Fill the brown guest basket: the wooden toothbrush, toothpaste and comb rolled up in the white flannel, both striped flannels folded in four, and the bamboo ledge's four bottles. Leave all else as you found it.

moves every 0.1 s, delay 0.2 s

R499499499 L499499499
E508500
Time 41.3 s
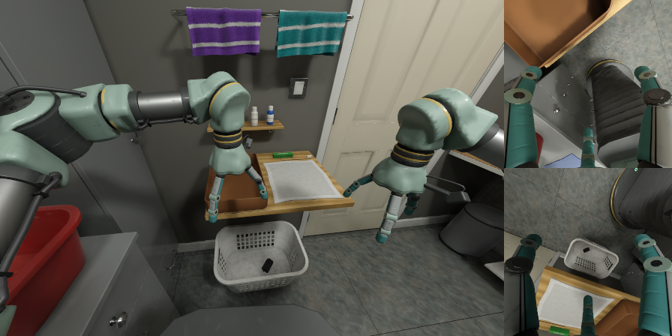C532 R581579325500600500400500496142t500418647i571541647m429541647e631545283 L488574334500600500600500504142t500582647i571459647m429459647e422520310 E498532

E529500
R499498499 E559500
E594500
E625500
E648499
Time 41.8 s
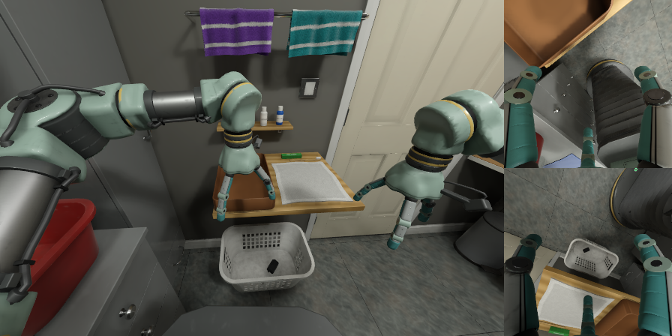C532 R585579321500600500400500501142t500418647i571541647m429541647e633545277 L494574335500600500600500499142t500582647i571459647m429459647e426520314 E502532

E661499
E664499
E656500
E637500
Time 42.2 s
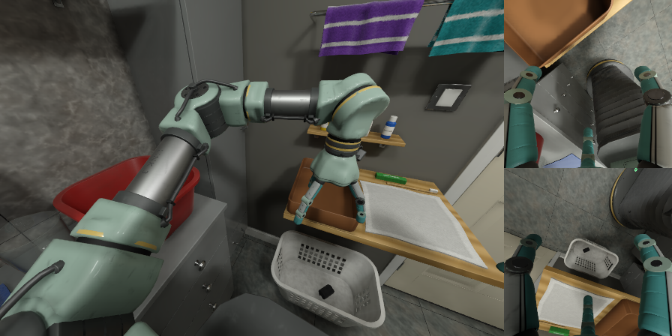C532 R618581273500600500412500548142t500418647i571541647m429541647e640547211 L544576328500600500588500452142t500582647i571459647m429459647e475522341 E533532

E608500
E572500
hold
hold
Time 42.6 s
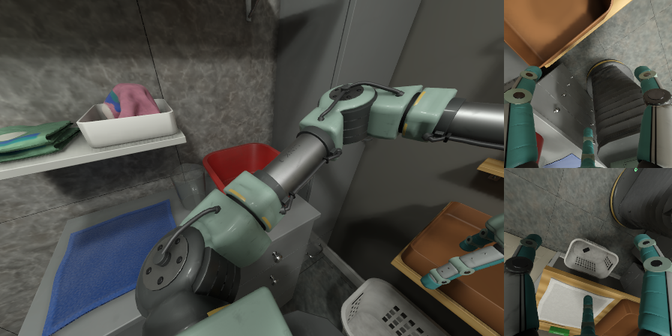C532 R620580192500600500457500590142t500418647i571541647m429541647e602546129 L592575280500600500543500410142t500582647i571459647m429459647e544521331 E567532

hold
hold
hold
hold
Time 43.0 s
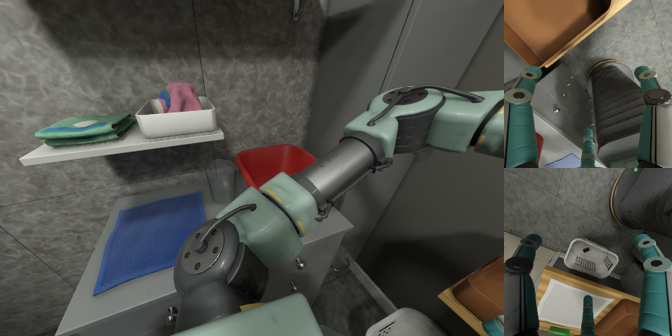C532 R612581171500600500474500596142t500418647i571541647m429541647e583547112 L600575263500600500527500404142t500582647i571459647m429459647e561522321 E575532

hold
E495500
E481499
E459499
E434498
E408498
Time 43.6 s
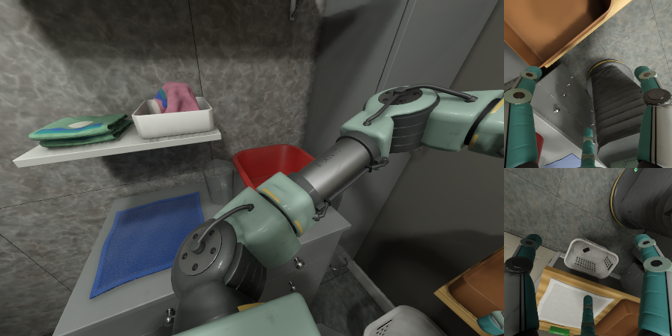C532 R614580174500600500472500596142t500418647i571541647m429541647e586546115 L601574265500600500528500404142t500582647i571459647m429459647e562521324 E573532

E384497
E361496
E342496
E327495
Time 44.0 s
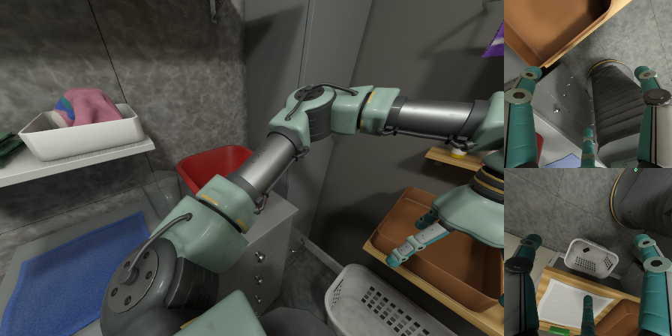C532 R627581210500600500445500583142t500418647i571541647m429541647e618547145 L587576294500600500556500417142t500582647i571459647m429459647e531522337 E552531

E316495
E309495
E305495
E307495
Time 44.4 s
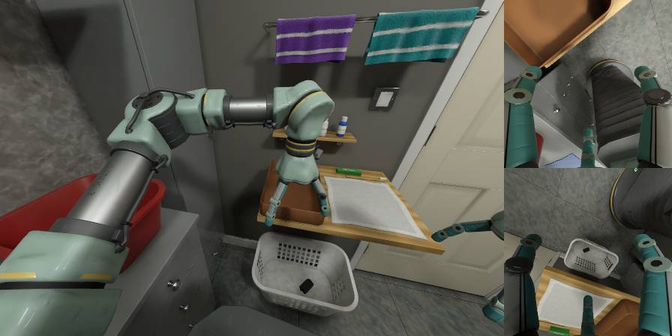C531 R612583294500600500405500532142t500418647i571541647m429541647e644549237 L528577335500600500595500469142t500582647i571459647m429459647e458524335 E512530

E313495
E323495
E338496
E355496
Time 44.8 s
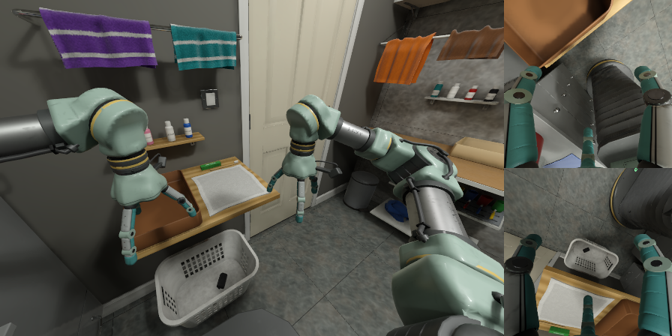C530 R530581349500600500411500455142t500418647i571541647m429541647e593547332 L442576319500600500589500546142t500582647i571459647m429459647e392522269 E468529

E377497
E401497
E427498
E455499
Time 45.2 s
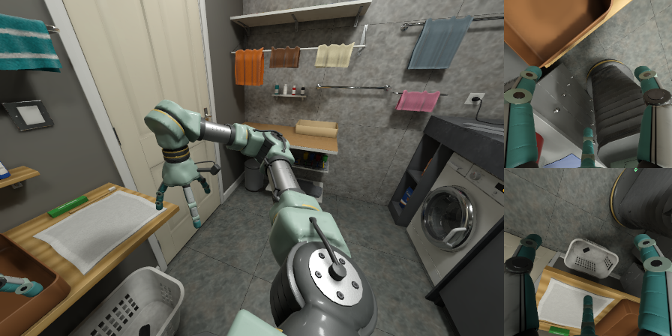C530 R453582345500600500454500411142t500418647i571541647m429541647e514548368 L399577269500600500546500589142t500582647i571459647m429459647e388523200 E434528

hold
hold
hold
hold
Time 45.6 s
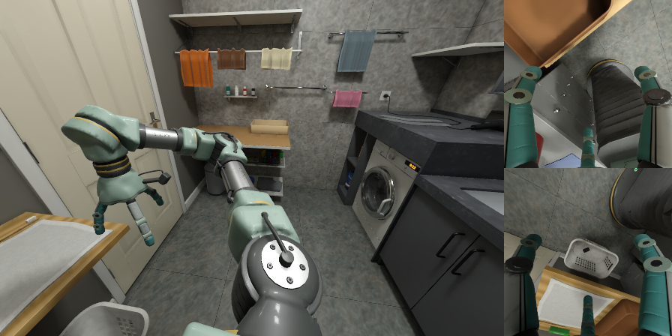C528 R424581329500600500478500402142t500418647i571541647m429541647e477547367 L392575242500600500521500598142t500582647i571459647m429459647e399521172 E422528

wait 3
E511501
E533503
E566506
E600509
E629512
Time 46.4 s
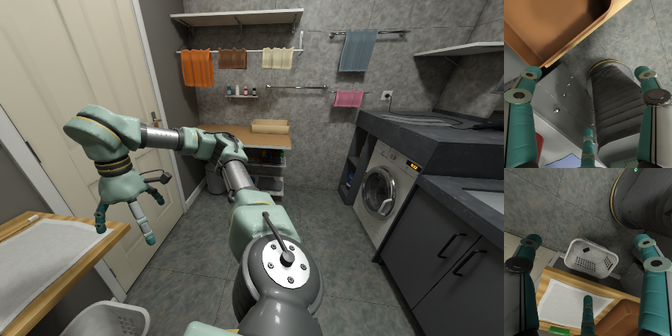C528 R424581329500600500478500402142t500418647i571541647m429541647e478547367 L392575243500600500522500598142t500582647i571459647m429459647e398521173 E424528

E651513
E663514
E664514
E654514
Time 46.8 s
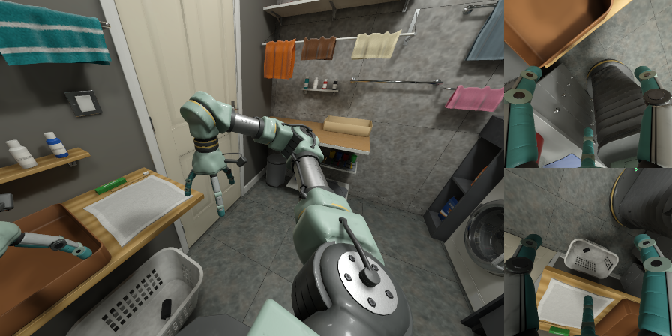C531 R472583348500600500442500418142t500418647i571541647m429541647e535549363 L408577280500600500557500582142t500582647i571459647m429459647e388523213 E450531

E633512
E604510
E568506
hold
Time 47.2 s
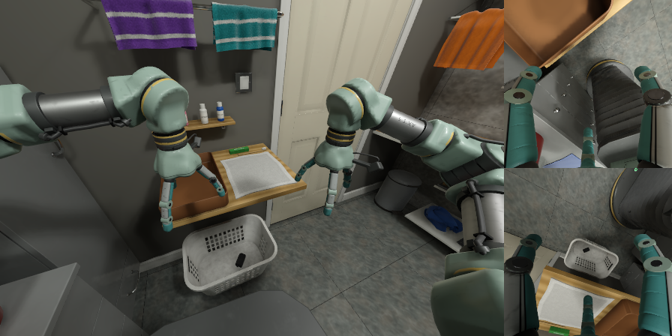C533 R552578344500600500405500470142t500418647i571541647m429541647e611544317 L461573329500600500595500530142t500582647i571459647m429459647e403519288 E486534

hold
hold
hold
hold
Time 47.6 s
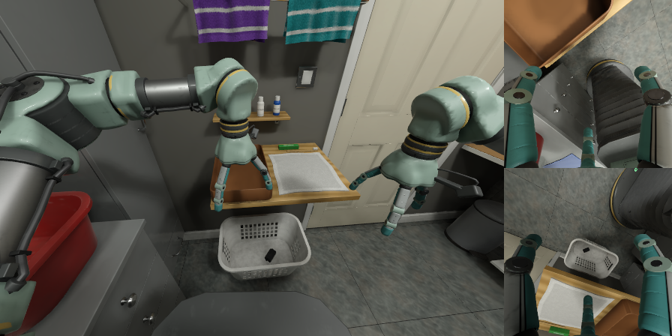C535 R584578323500600500400500499142t500418647i571541647m429541647e632544280 L492573335500600500600500501142t500582647i571459647m429459647e425519313 E500535

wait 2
R499496499 L499496499
R499491499e499493502 L499491499e501494501
R499484499e499485502 L499484499e501486501
R499475499e499477502 L499475498e501477501
R499468498e499471502 L499469498e501471500
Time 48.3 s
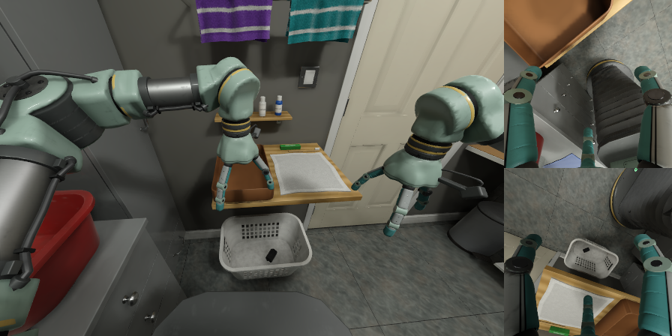C535 R585578322500600500400500500142t500418647i571541647m429541647e633544278 L493572335500600500600500500142t500582647i571459647m429459647e426518313 E500535

R499463498e498467502 L499464498e502468499
R499465499e499469502 L499466499e502470500
R499466499e498469502 L499466499e502470500
R499469499e499471502 L499469499e501472501
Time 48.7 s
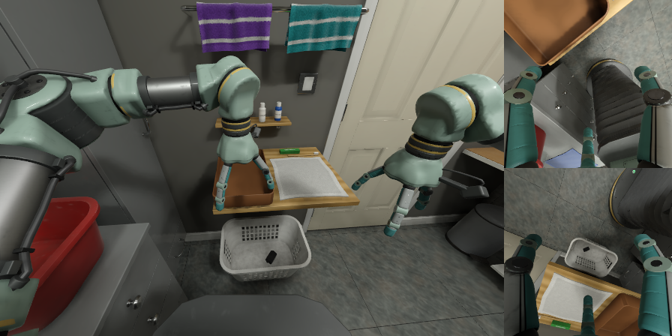C535 R586579324500600500400500501142t500418647i571541647m429541647e634546279 L494574337500600500600500499142t500582647i571459647m429459647e427520316 E500535

R499469499e499470502 L499469499e501471501
R498468499e499469502 L499468498e501470501
R498467499e499469502 L499468498e501469501
R499467498e499469502 L498468498e501469501
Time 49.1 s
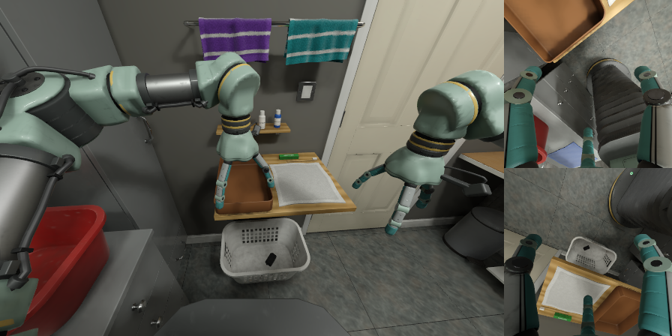C535 R586578322500600500400500498142t500418647i571541647m429541647e635545280 L494573333500600500600500502142t500582647i571459647m429459647e428520310 E500535

R499467499e499469501 L498468499e501470501
R499469499e499470501 L498469499e501471501
R499471499e499471501 L499470499e501472501
R499474499e500474501 L499474499e501475502
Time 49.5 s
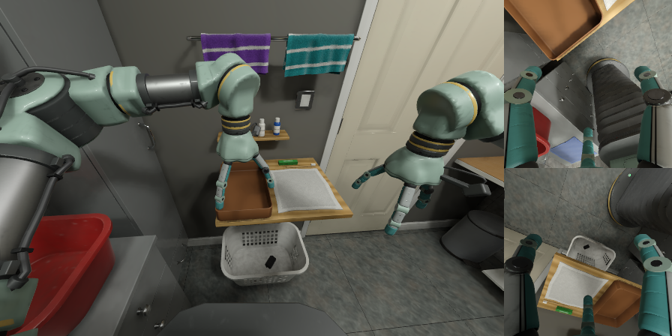C535 R584577322500600500400500501142t500418647i571541647m429541647e632543278 L492571335500600500600500500142t500582647i571459647m429459647e425518314 E500535

R499480498e500480501 L499481499e501480503
L499489498
hold
hold
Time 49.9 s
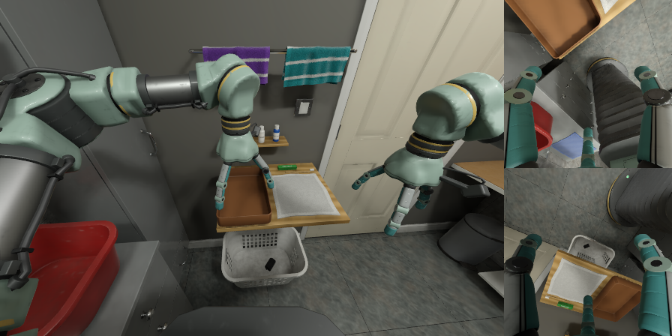C535 R585577324500600500400500500142t500418647i571541647m429541647e634544280 L493572336500600500600500501142t500582647i571459647m429459647e426518314 E500535

hold
hold
hold
L499498499 B503497501
L499498499 B509491502
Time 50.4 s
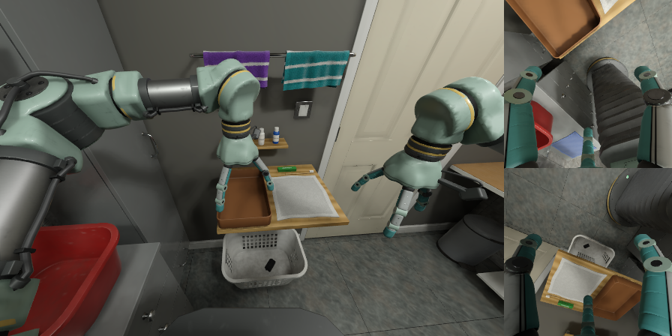C535 R584580323500600500400500499142t500418647i571541647m429541647e633546280 L492575335500600500600500502142t500582647i571459647m429459647e425521312 E500535

B518483504
B528475506
B536467508
B543461509
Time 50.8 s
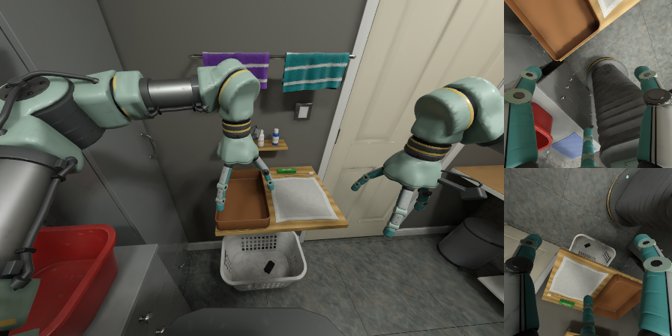C535 R587579324500600500400500501142t500418647i571541647m429541647e635546280 L495574337500600500600500500142t500582647i571459647m429459647e428520316 E500535

R502500501 B548456510
B552453511
B553451512
B553451512
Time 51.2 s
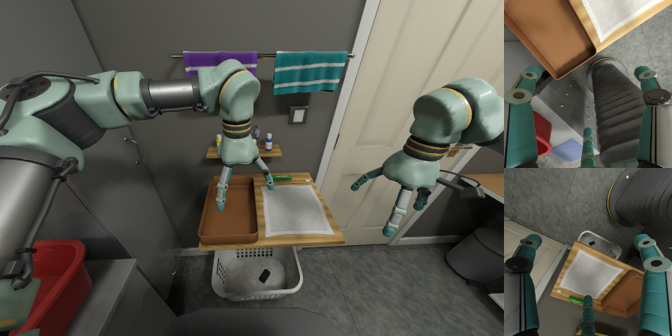C535 R584580323500600500400500500142t500418647i571541647m429541647e633546279 L492574335500600500600500500142t500582647i571459647m429459647e426520314 E500535

B552453512
B549456511
B543460510
B537466508
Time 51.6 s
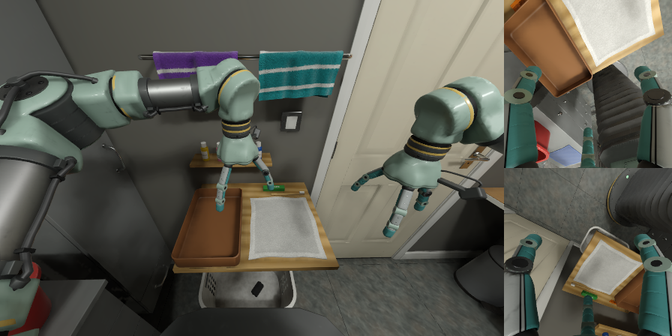C535 R581578320500600500400500500142t500418647i571541647m429541647e627544273 L489572333500600500600500500142t500582647i571459647m429459647e420519309 E500535

B529473506
B520482504
B510490503
hold
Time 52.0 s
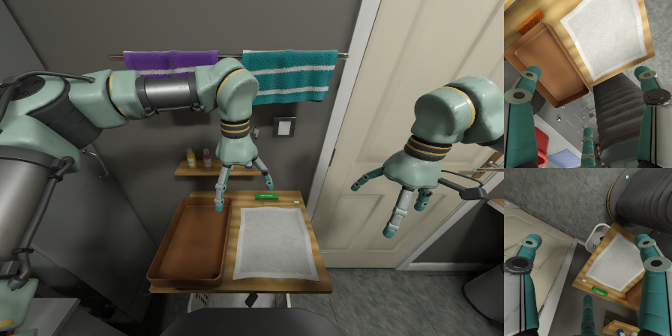C536 R583579320500600499400500500142t500418647i571541647m429541647e630544275 L491573333500600500600500500142t500582647i571459647m429459647e422519309 E500535

hold
hold
hold
hold
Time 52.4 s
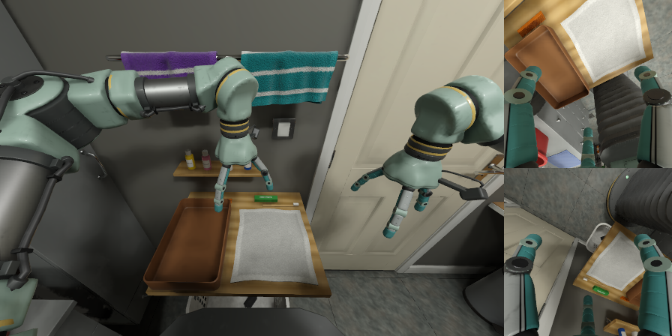C536 R583580322500600500400500501142t500418647i571541647m429541647e632546279 L491575335500600500600500500142t500582647i571459647m429459647e424521314 E500535

hold
hold
hold
hold
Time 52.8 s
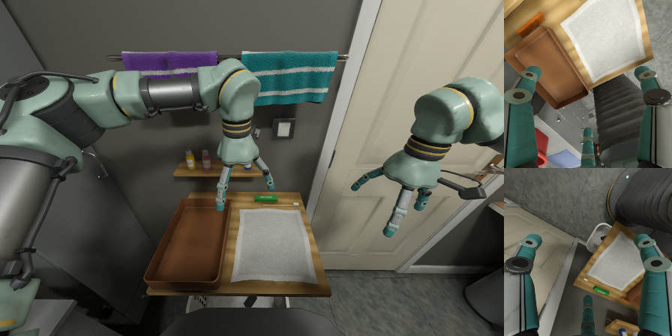C536 R584581323500600500400500501142t500418647i571541647m429541647e632547279 L492575336500600500600500500142t500582647i571459647m429459647e425521314 E500535

R498498498
hold
hold
L500500499
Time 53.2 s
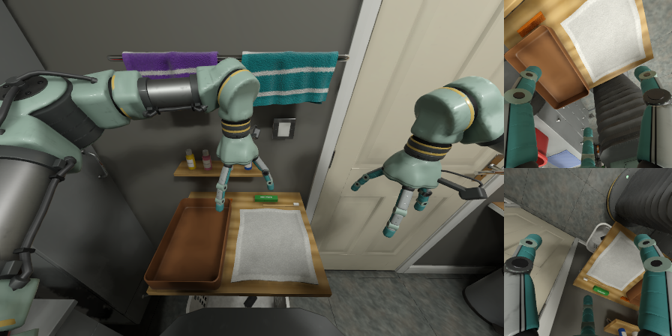C536 R583579320500600500400500500142t500418647i571541647m429541647e631545276 L491573332500600500600500500142t500582647i571459647m429459647e424519311 E500535

R499499499
hold
hold
hold
Rt500501500i499500500m501500500
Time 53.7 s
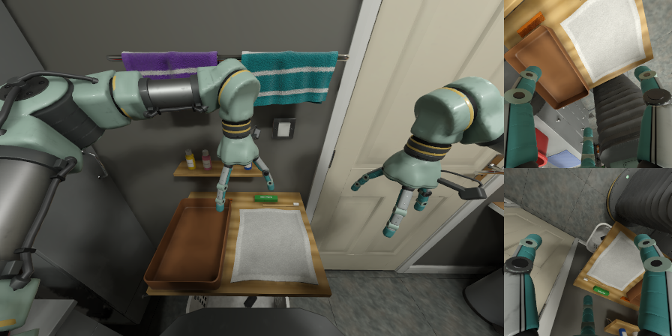C536 R584581323500600500400500501142t500418647i571541647m429541647e632547279 L492575336500600500600500500142t500582647i571459647m429459647e425521314 E500535

R496500502500499500500t500509500i492496500m508496500 L497499498500498500500
R491502506500498500500t500512500i490494500m510494500 L494500497500496500500
R485505511500497500500t500511500i491494500m509494500 L491502495500493500500
R480507516500496500500t500508499i491495499m509495499 L488504494500490500500
R478509519500495500500t500506500i491495500m509495500 L486505493500489500500
R477510520500495500500t500505500i491495500m509495500 L485505493500488500500
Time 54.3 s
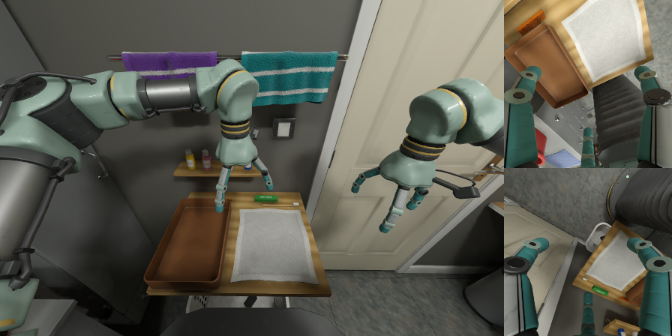C536 R582582324500600500400500499124t500430647i561535647m439535647e631547281 L491575336500600500600500503142t500582647i571459647m429459647e424522314 E500535

R477512520500495500500t500506500i490494500m510494500 L485505492500488500500
R477512520501495500500t500507500i490494500m510494500 L485505492500488500500
R478512520501495500500t500508500i490494500m510494500 L485505491500488500500
R478513520501495500500t500508500i490494498m510494498 L485505492500488500500
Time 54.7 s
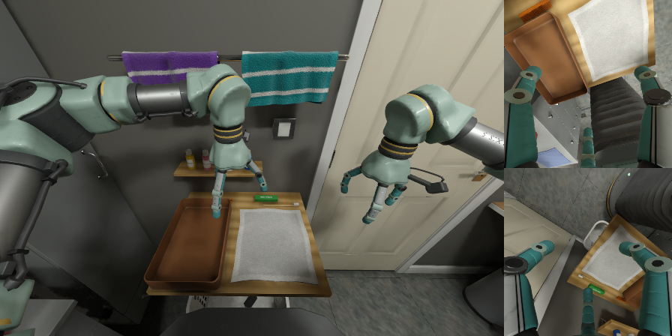C536 R576585331500600499400500494103t500437647i550529647m450529647e626548288 L487577334500600500599500515142t500582647i571459647m429459647e420523314 E500535

R479513520501495500500t500508500i490494494m510494494 L485505492500487500500
R479514520500495500500t500508500i490494490m510494490 L485505492500487500500
R479514520500494500500t500508500i489494488m511494488 L485505492500487500500
R480514520500494500500t500512494i490494491m510494491 L485504492500488500500
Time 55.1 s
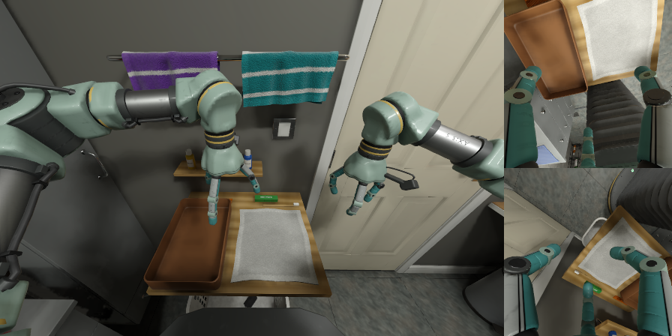C536 R570589337500600500401500489076t500447647i537522645m463522645e621550294 L483579332500600500596500528142t500582647i571459647m429459647e415525313 E500535

R481514520501494500500t500512490i492495495m508496495 L485505492500488500500
R482515519501495500500t500512488i497498498m503498498 L485505492500488500500
R482515519501495500500t500512491i498499500m502499500 L485505492500488500500
R483516519501495500500t500509495m501499500 L486505492500488500500
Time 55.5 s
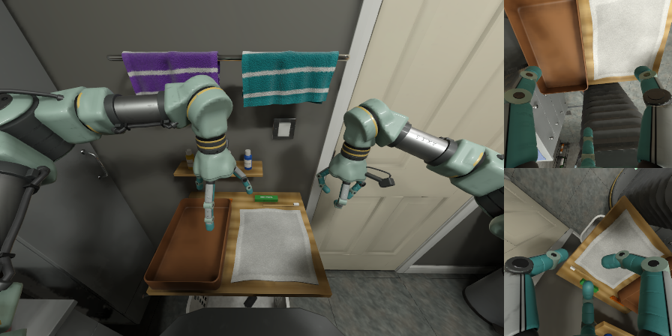C536 R564594344500600499402500483048t500461641i525514633m475514633e616552300 L479581330500600500592500540142t500582647i571459647m429459647e411527312 E500535

R483516519501495500500t500504501i497498499m503498499 L486504492500488500500
R484517519500495500500t500502501i488493493m512493493 L486505493500488500500
R484516519500495500500t500496500i499500500m500500501 L485505493500487500500
R485517519500495500500t500501498i503502502m497502502 L485505493500487500500
